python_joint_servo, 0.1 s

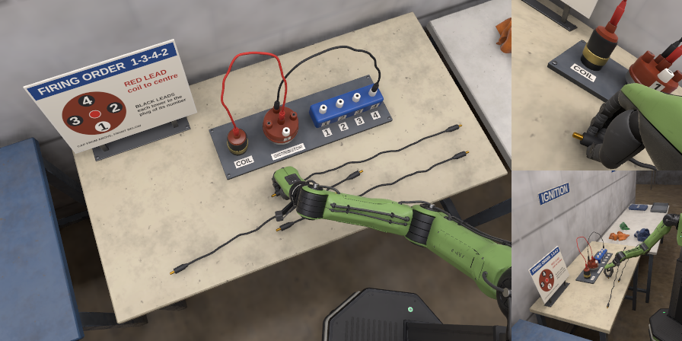R joints 12 30 88 -80 63, 515 -434 14, 6 5 -100, 46 -89 -2, 10, tips 13 34 124, 23 58 125, 6 60 124, -10 41 58. Torso joints 820. Base. Camera 542 -82 1242, 4 -31 -95, -99 -12 0
arm.servo_j([0.210, 0.525, 1.544, -1.398, 1.105])
arm.gripper.move(0.010)
arm.move_thumb(0.013, 0.034, 0.124)
arm.move_index(0.023, 0.058, 0.125)
arm.move_middle(0.006, 0.060, 0.124)
arm.move_ring(-0.010, 0.041, 0.058)
torso.move(0.820)
base.move(0.000, 0.000, 0.000)

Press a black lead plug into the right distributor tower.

arm.servo_j([0.212, 0.522, 1.534, -1.397, 1.101])
arm.gripper.move(0.000)
arm.move_thumb(0.019, 0.059, 0.114)
arm.move_index(0.021, 0.046, 0.120)
arm.move_middle(0.005, 0.049, 0.120)
arm.move_ring(-0.010, 0.042, 0.056)
